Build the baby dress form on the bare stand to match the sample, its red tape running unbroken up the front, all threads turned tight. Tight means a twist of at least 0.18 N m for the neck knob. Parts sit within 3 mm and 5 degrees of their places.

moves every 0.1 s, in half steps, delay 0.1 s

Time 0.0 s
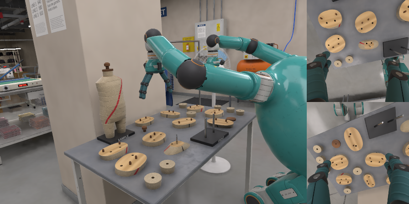C515 R584554547500600500414500449126t500425646i512574647m488574647e653507575 L499548471500600500586500552126t500575645i512426647m488426647e526523411

hold
R500494500e492516506 L500494500
R502478499e484532512 L502478499e502480499
R500460500501500502500e479530508 L502462499501500502500e502466499
R500450500e478520501 L500452500e500460500
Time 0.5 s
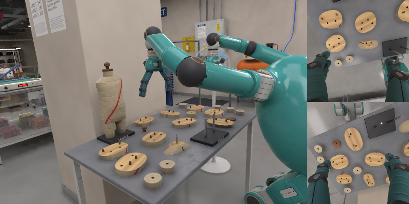C515 R584551547500600500414500449126t500425646i512574647m488574647e651510576 L499544471500600500586500552126t500575645i512426647m488426647e526521411

R500452500e479508495 L500452500e501456502
R500464500e483508493 L500462500e501458502
R500482500499500498500e484516494 L498480501499500498500e502466499
R498498501e490518497
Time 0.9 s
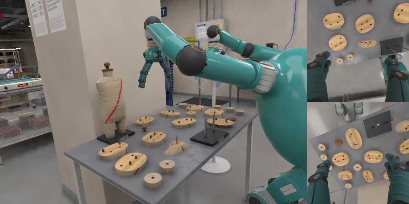C515 R584541547500600500414500449126t500425646i512574647m488574647e647513576 L499535471499600500586500552126t500575645i512426647m488426647e527512411

Re497512500
L500502500e498506501
hold
hold
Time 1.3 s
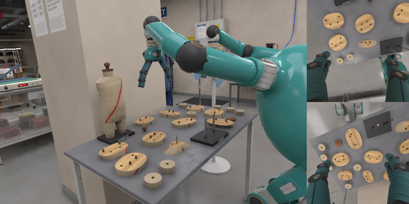C515 R584542547500600500414500449126t500425646i512574647m488574647e645515575 L499536471500600500586500552126t500575645i512426647m488426647e527510410

R512508506t500507500i500493500m500493500e518492512 Lt500492500i500508500m500508500
R527526518t500512500i500488500m500488500e541492527 Lt500488500i500512500m500512500
R547546533t500511500i500489500m500489500e566492541 Lt500489500i500511500m500511500
R564562543t500509499i500490499m500490499e588488548 Lt500491500i500511500m500511500
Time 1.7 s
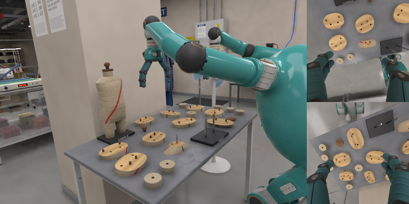C515 R588545550500600500414500449113t500434646i512565647m488565647e649514578 L498535471500600500586500552114t500566646i512435647m488435647e527510410

R576572549t500507500i500489500m500489500e599492547 Lt500493500i500511500m500511500
R580574551t500506500i500489500m500489500e599514543 Lt500494500i500511500m500511500
R581580553499500498500t500506500i500488500m500488500e595536538 Lt500494500i500510500m500510500
R581580553t500507500i500489500m500489500 Lt500494500i500504500m500504500
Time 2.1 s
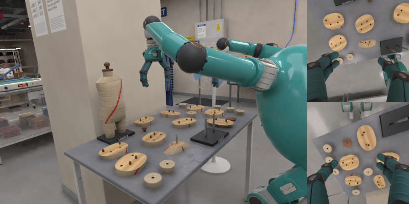C515 R602559559500600500414500449095t500442646i512554647m488554647e669514588 L499535471500600500586500552095t500558646i512447647m488447647e527510410

R581578553t500507500i500496500m500496500 Lt500493500i500504500m500504500
R581578553t500508500i500496500m500496500 Lt500499500i500501500m500501500
R581580553t500508500 Lt500495500i500508500m500508500
R580582551t500501500i500496500m500496500 Lt500499500i500502500m500502500
